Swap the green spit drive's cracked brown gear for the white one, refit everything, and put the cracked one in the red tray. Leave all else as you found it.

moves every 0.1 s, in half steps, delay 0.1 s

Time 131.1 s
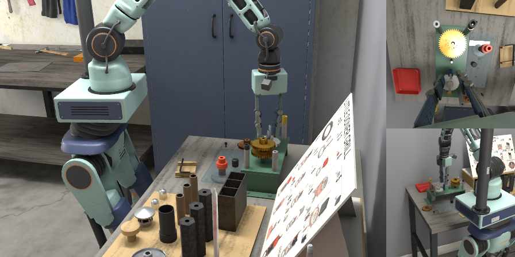C522 R552632562500600500400500498037e495500585

R500526500
R501512499
R500506500500500500463
hold
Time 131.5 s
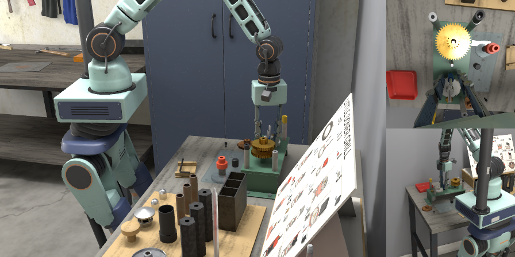C522 R552639562500600500400500497037e499503584

R500500500
hold
hold
hold
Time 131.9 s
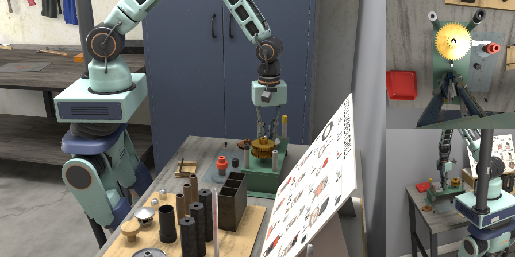C522 R552640562500600500400500497014e499504584

hold
hold
R500492500
R500480500
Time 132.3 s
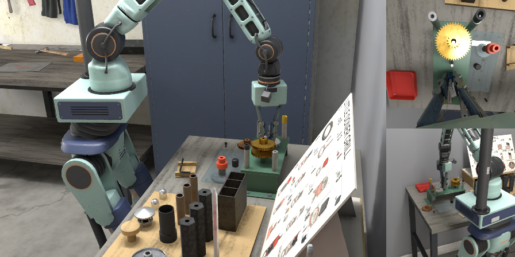C522 R552640562500600500400500497013e499504584

R500462500
R500448500
R500440500
R500442503
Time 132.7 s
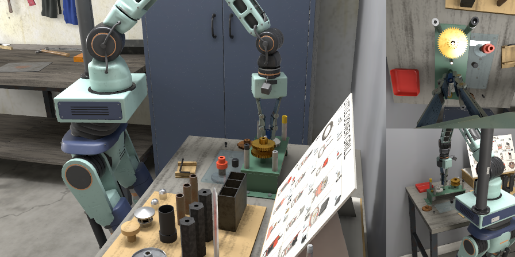C522 R552632562500600500400500498013e495499585

R505454515
R510470531
R514488543
R516502548
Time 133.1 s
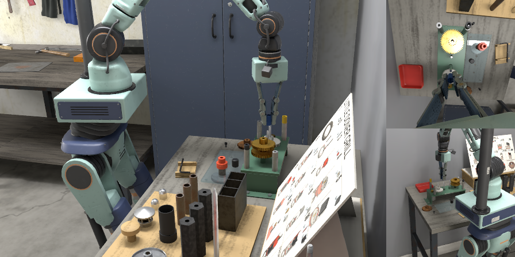C522 R552622565500600500400500497013e490495588

R511514532
R503518514
R502512504
hold
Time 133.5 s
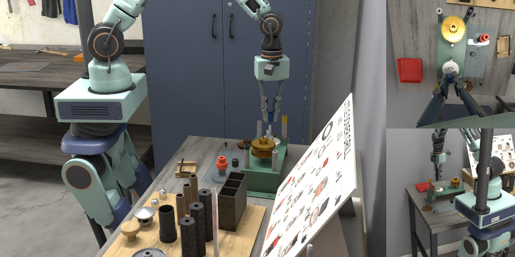C522 R555624572500600500400500497013e491496591

hold
hold
hold
R499510499
R499522499
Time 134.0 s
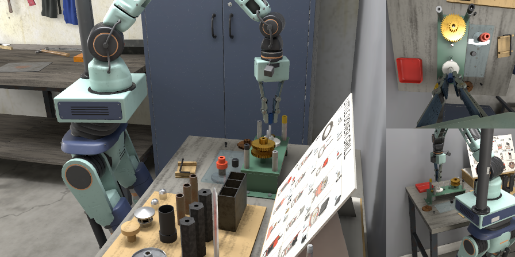C522 R555624572500600500400500497013e492497591

R500538500
R500548500
R500542500
R500530500
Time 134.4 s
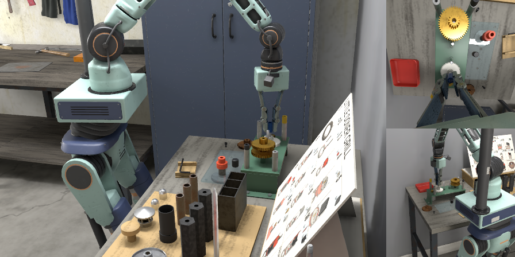C522 R555633572500600500400500497013e495500591

R500516500
R500506500500500500523
hold
hold
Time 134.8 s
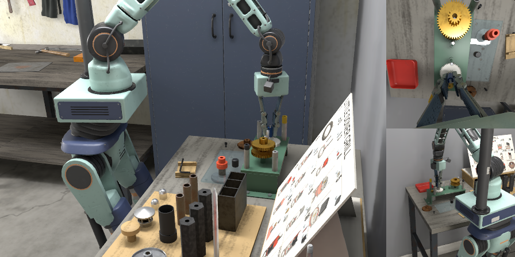C522 R555636572500600500400500497017e497502590

hold
hold
hold
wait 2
R500488500
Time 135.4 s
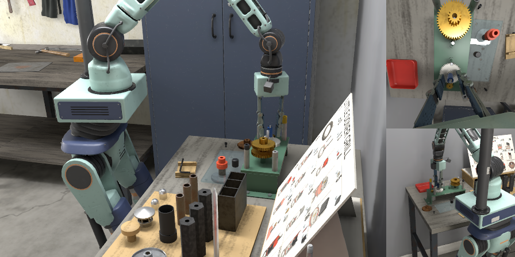C522 R555636572500600500400500497036e498502590

R500472500
R500450500
R500436497
R495444482
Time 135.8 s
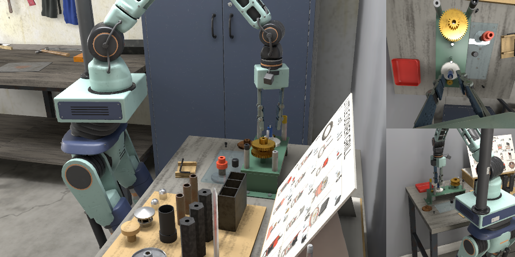C522 R555628572500600500400500497036e494499591

R487462461500500500500
R479482434
R474494413
R471500405
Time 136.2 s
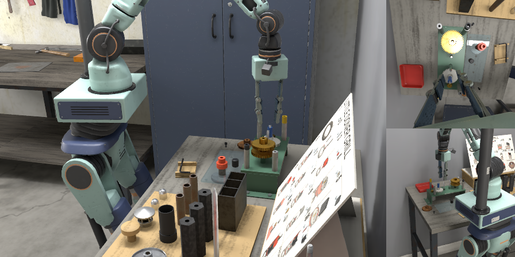C522 R551621561500600500400500497036e489494587

R471502408
R476512426
R483522445
R492526471
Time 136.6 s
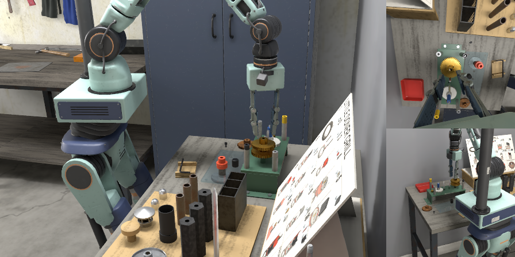C522 R546623543501600501400501498036e489494578

R497522492
R500514500
R500506500499500499463
R500504500
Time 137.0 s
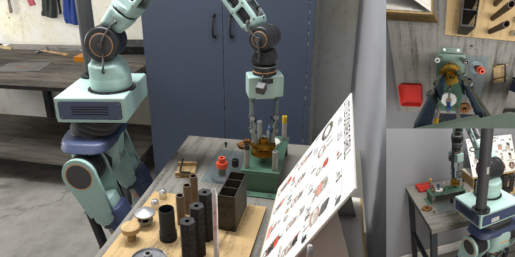C522 R545627541500600500400500497036e491497575

hold
hold
hold
R501488501
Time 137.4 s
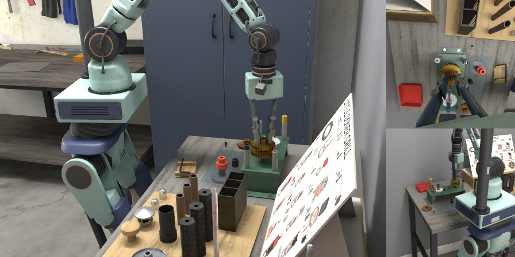C522 R545627541501600500400501497019e491497575

R500476503
R503462511
R508458527
R516472550
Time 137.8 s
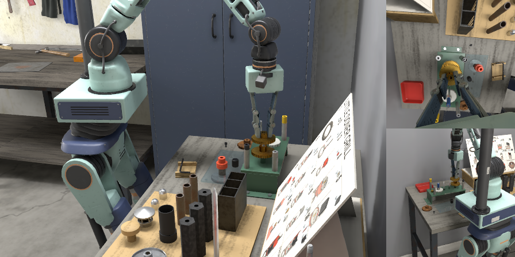C522 R546621543501600500400501497019e489495576

R524488571
R524500577
R522504570
R513512542
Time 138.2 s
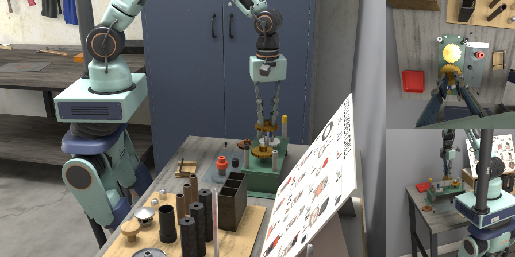C522 R550619558501600500400501497019e488493584

R506516517
R502512504
hold
hold
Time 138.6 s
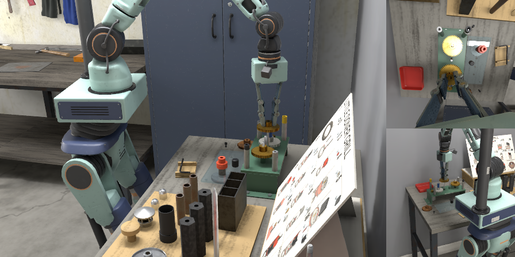C522 R552622562501600500400501497019e490495586

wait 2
R500506500
R500516500
R500528500
R500538500
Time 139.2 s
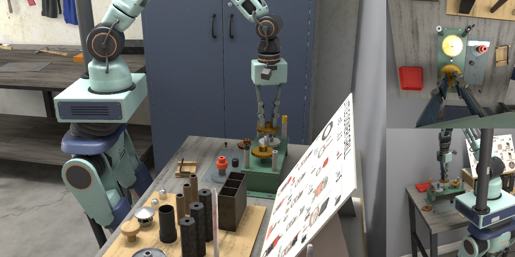C522 R552624562501600500400501497019e491496586

R500546500
R499550499
R497540500
R499524501
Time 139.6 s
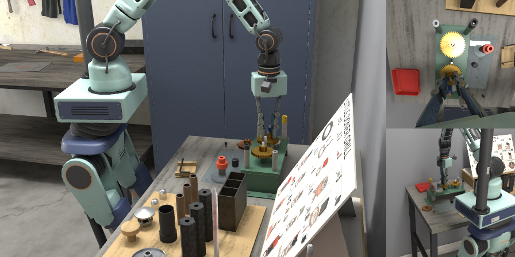C522 R552634562501600500400501498019e496500585

R500510500
hold
hold
R500502500500500500517
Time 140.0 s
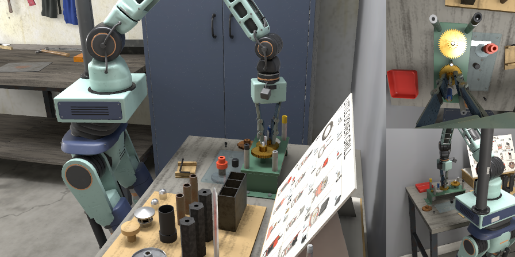C522 R551637562501600500400501497019e497502585

hold
hold
hold
hold
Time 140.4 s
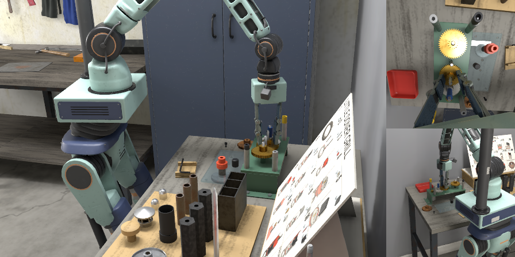C522 R552638562501600500400501497036e498502584

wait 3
R500488500
R500474500
R500450500
R501432501
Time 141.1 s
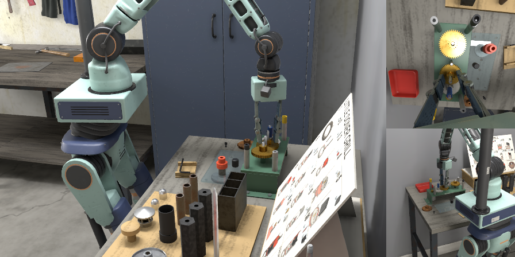C522 R551635562501600500400501497036e496501585

R504432507
R513444515
R532468536
R548488554
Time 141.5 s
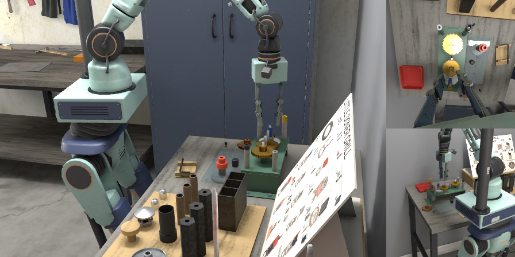C522 R553621563501600500400501497036e490495587

R559500563
R557504562
R541520547
R524536528
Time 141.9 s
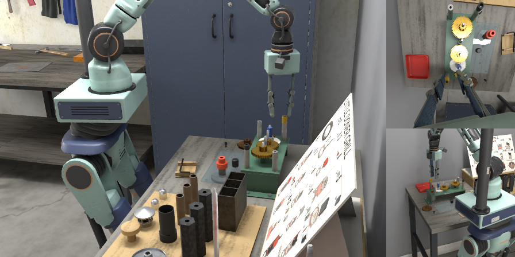C522 R564620576500600500400500497036e494499593

R512536511
R503526503
R500514500
R500506500500500500463
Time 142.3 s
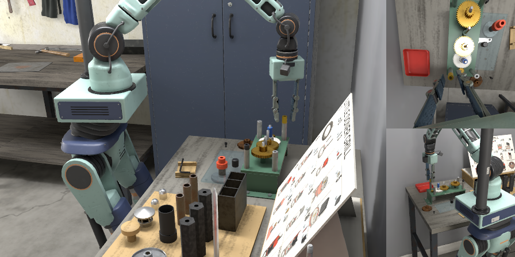C522 R567627580500600500400500497036e499504595

hold
R500502497
hold
hold
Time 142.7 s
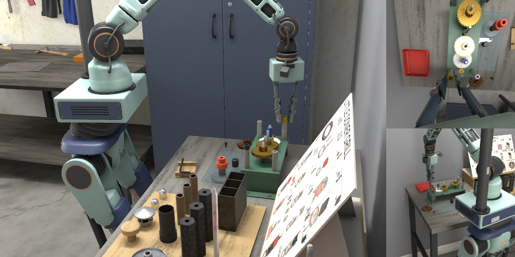C522 R567628580500600500400500497016e499505595

hold
hold
hold
R500490500
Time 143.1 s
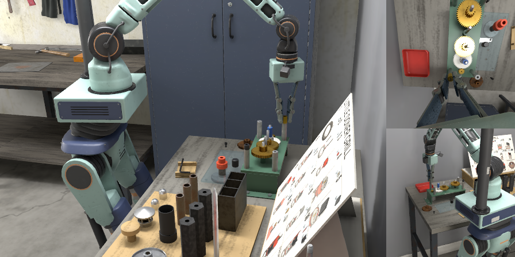C522 R567628579501600500400501497013e499505594

R500480500
R496468496
R488462486
R471472470
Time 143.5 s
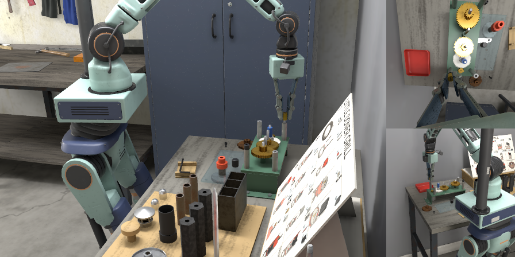C522 R567624579501600500400501497013e497503594

R456490453
R449500444
R449502441
R456506451
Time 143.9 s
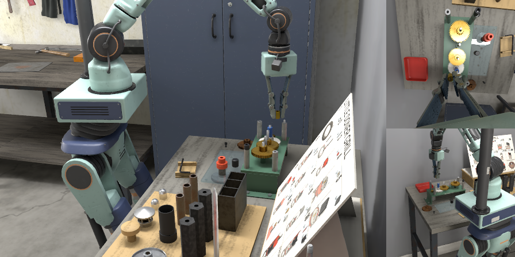C522 R559620570501600500400501497013e492497590

R469514466
R484518482
R494518495
R500512500
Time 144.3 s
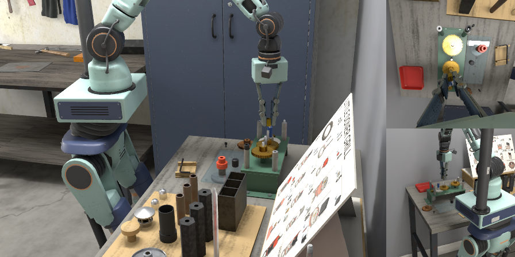C522 R552623562501600500400501497013e490495586

R500506500
hold
R500500500
hold
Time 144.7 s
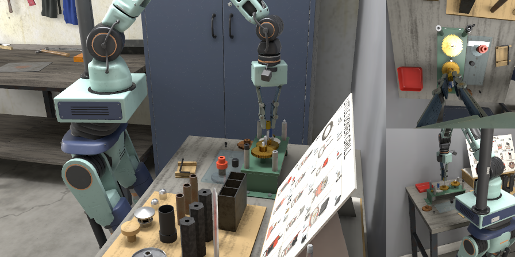C522 R552625562500600500400500497013e491496586

hold
R500508500
R500518500
R500530500
R500538500
R500534500
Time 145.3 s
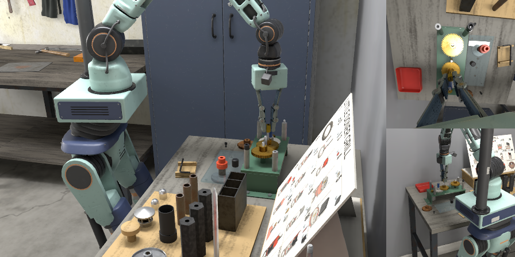C522 R552628562500600500400500497013e493498586

R500524500
R500512500
R500504500500500500523
hold
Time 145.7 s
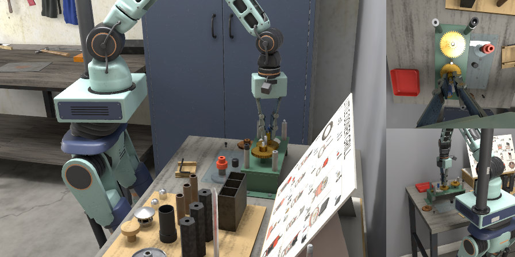C522 R552634562500600500400500498013e496500585

hold
hold
hold
hold
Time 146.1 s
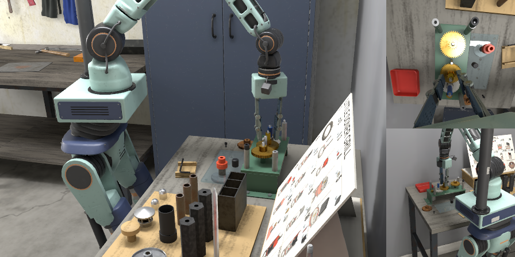C522 R552634562500600500400500498036e496500585

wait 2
R500488500
R499474499
R497458494
R495450485
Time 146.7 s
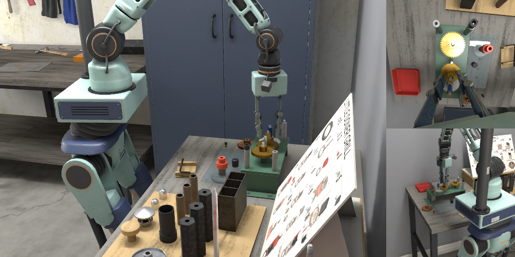C522 R552631562500600500400500497036e494499585

R489466459
R481486436
R476498423
R476506423
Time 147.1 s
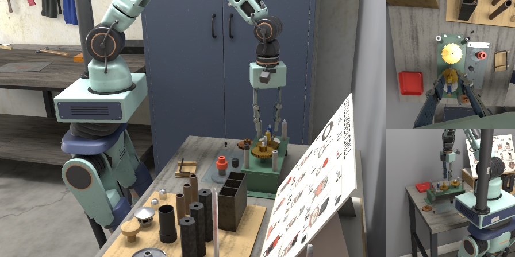C522 R549624553500600500400500497036e490495582

R483526445
R492542471
R497540489500500500500
R500526497
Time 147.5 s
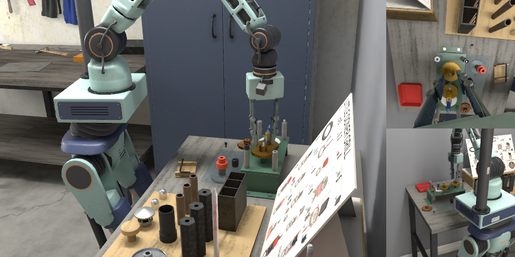C522 R545629541500600500400500497036e492498575

R499514499
R499506501499500499463
R500502500
R501502501500500500500
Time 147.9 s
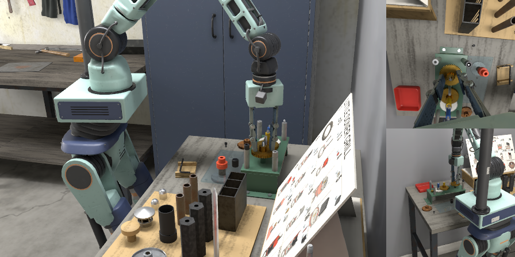C522 R545633541501600500400501498036e494499574

hold
hold
hold
hold
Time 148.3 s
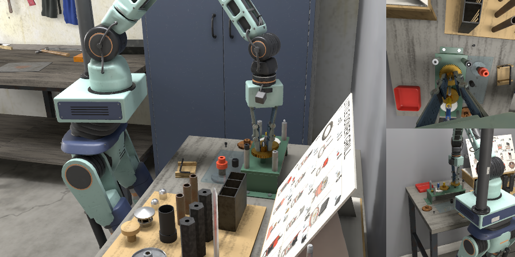C522 R545633541501600500400501498019e494500574

R500490500
R500476500
R500456500
R501440501
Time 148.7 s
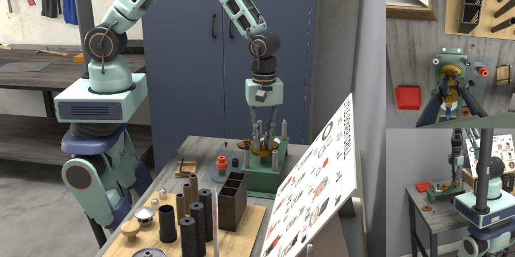C522 R545631541501600500400501498019e493498574

R505444513
R508458527
R513478542
R516496550
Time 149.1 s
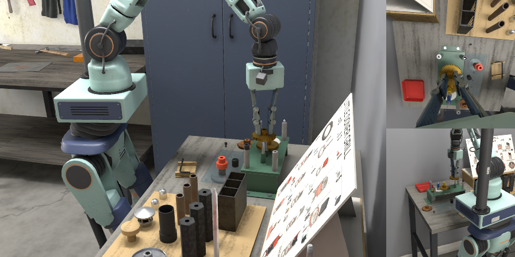C522 R546620544501600500400501498019e488494578

R510512536
R503518517
R502512504
hold
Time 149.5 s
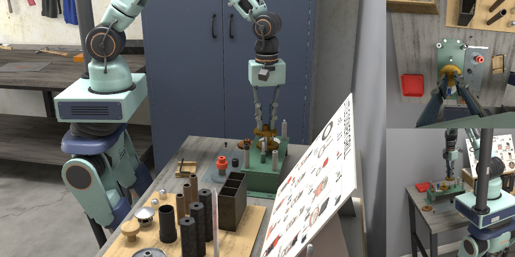C522 R548622551500600500400500498019e489494581

R500500500
hold
hold
hold
R500504500
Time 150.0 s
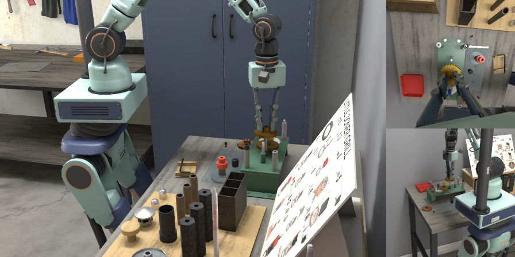C522 R548622551501600500400501498019e489494581

R500514500
R500524500
R500530500
R500538500
